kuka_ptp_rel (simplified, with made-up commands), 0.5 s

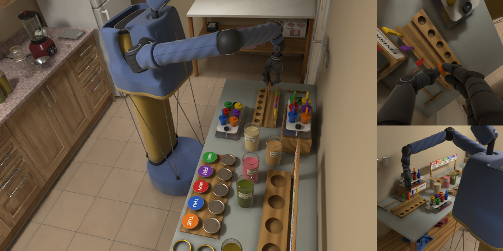R joints 110 -1 -110 90 -69 26 28, 689 215 197, -12 0 -99, -89 45 11, 5, tips 0 -10 176, 15 12 178, -15 23 178. Torso joints 698. Base. Camera 1187 -1380 1397, -44 59 -68, 86 50 -11

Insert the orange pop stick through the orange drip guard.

PTP_REL {A1 2.35, A2 11.42, A3 1.27, A4 14.46, A5 -0.83, A6 -2.90, A7 2.74}
GRIP(0.0)
SET_torso({t1 -1.1})
